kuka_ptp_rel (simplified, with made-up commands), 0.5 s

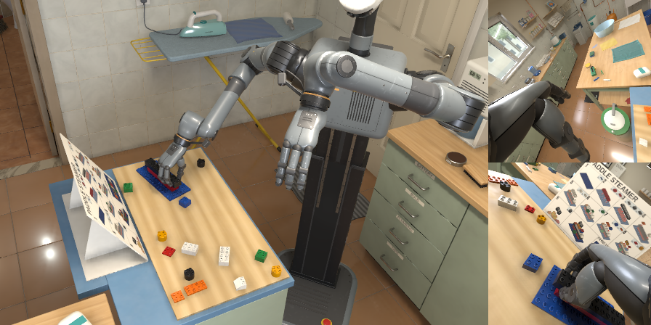R joints -56 41 14 119 28 -33 32, 252 -535 66, 0 3 -100, 89 -46 -1, 25, tips 17 24 123, 25 66 125, 6 66 125, -14 43 56. L joints 104 40 -62 76 -107 91 -124, 592 -44 538, 0 0 -100, -100 0 0, 96, tips 17 13 122, 29 -106 123, 6 -107 125, -18 -107 121. Torso joints 831. Camera 1415 114 1191, -75 -25 -62, -35 93 5

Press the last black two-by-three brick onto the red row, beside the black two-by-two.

R: PTP_REL {A1 0.12, A2 -0.82, A3 -0.61, A4 -1.24, A5 -1.10, A6 2.29, A7 -1.16}
R: GRIP(10.3)
